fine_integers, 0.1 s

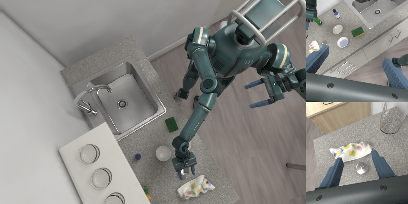R 745 -116 1156, 65 41 -64, 54 -84 2, 58. L 311 75 1321, 34 -65 -68, -92 -7 -39, 110. Camera 641 -335 2082, -24 -5 -97, -23 97 1
74521,-11647,115596,-25483,-7560,-12009,5812,31110,7535,132100,18256,-19883,11404,11000

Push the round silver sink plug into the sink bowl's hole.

74521,-11647,113996,-25482,-7547,-12009,5812,31111,7535,130500,18258,-19881,11398,11000
